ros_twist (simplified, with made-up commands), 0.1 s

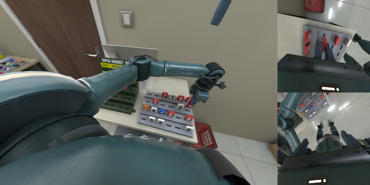R 288 -3 539, 0 0 -100, 0 -100 0, 110. L 533 -8 128, 1 -2 -100, -93 -36 0, 11. Base. Head 37 47. Camera 93 48 558, 55 41 -73, 60 -80 0

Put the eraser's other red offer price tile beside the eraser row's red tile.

right_twist: {linear: {x: 0.000, y: 0.000, z: 0.000}, angular: {x: 0.00, y: 0.00, z: 0.00}}
right_gripper: {position: 0.110}
left_twist: {linear: {x: -0.036, y: 0.120, z: 0.071}, angular: {x: 0.03, y: 0.01, z: 0.04}}
left_gripper: {position: 0.000}
cmd_vel: {linear: {x: 0.000, y: 0.000}, angular: {z: 0.00}}
head: {pan: 0.00, tilt: 0.00}
